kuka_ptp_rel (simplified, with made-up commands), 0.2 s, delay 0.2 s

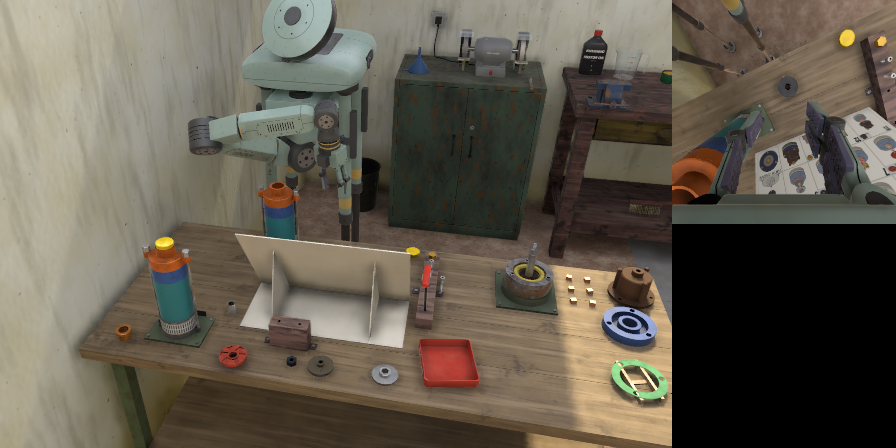R joints 42 112 -54 133 -42 94 -54, 408 166 281, -15 6 -99, 41 91 -1, 56. Torso joints 617. Base. Camera 1956 509 1142, -83 -18 -53, -21 98 0

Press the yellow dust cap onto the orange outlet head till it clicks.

PTP_REL {A1 -8.52, A2 -0.12, A3 -6.96, A4 -0.28, A5 -5.17, A6 -3.46, A7 -2.52}
GRIP(60.0)
